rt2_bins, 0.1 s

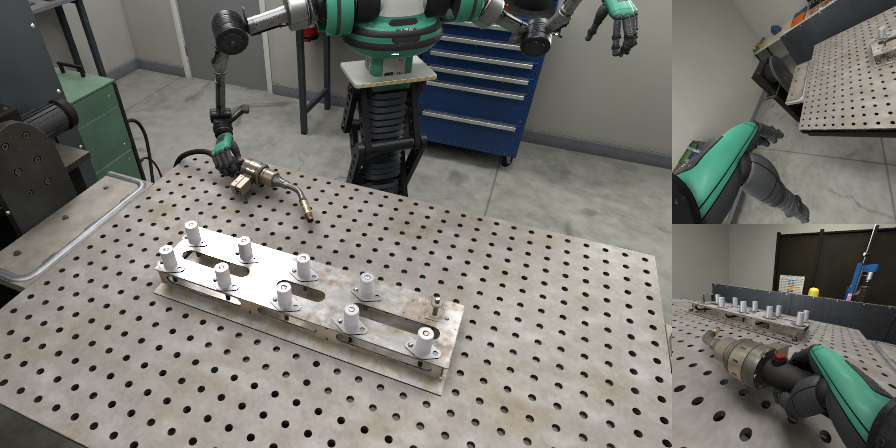R 95 -544 44, 53 34 -78, 82 -46 35, 7, tips 19 41 122, 19 73 125, 5 52 123, -12 61 121, -28 65 109. L 368 466 459, 0 0 -100, -100 0 0, 96, tips 15 12 123, 21 -106 124, 4 -106 125, -13 -107 122, -28 -104 102. Base. Camera 1443 -578 916, -74 20 -64, 26 97 0

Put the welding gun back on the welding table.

0 128 128 125 129 128 128 255 128 128 128 128 128 128 128 128 128 128 128 128 128 128 128 128 128 128 128 128 128 0 128 128 128 128 128 128 128 128 128 128 128 128 128 128 128 128 128 128
